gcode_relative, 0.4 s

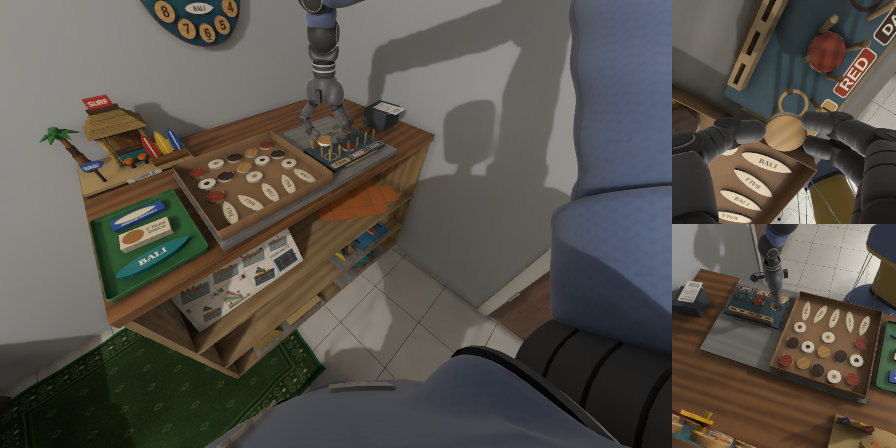R 817 -149 100, 1 1 -100, -57 -82 -1, 38, tips 0 -31 159, 15 27 159, -15 33 161. Base. Camera 133 -23 456, 65 -15 -74, -23 -97 0

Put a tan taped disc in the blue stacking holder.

G91 G1 X5.5 Y-17.3 Z-5.2 A-0.2 B-0.1 C-0.2 S22.8
